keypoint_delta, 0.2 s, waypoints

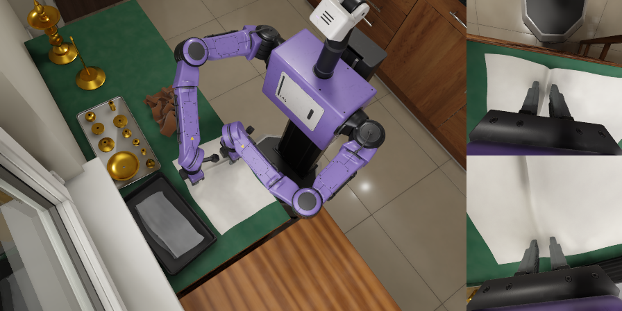R -68 1322 488, -1 100 0, 53 0 -85, 24. L 76 1322 579, 0 100 0, 53 0 -85, 23. Base. Camera 1335, 6 91 41, 100 -7 0

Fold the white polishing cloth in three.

R499504500504500497499500504 L499503499499500505504500498 B500500500
